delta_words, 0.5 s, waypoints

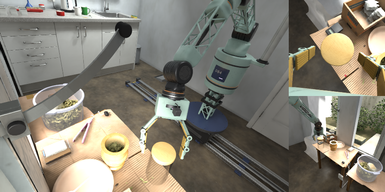R 153 545 395, -2 91 -41, -100 1 8, 150. Base. Camera 698, 8 56 82, 99 -14 0

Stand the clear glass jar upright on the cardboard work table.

R left 1 down 52 near 25 tipnear 1 tipleft 1
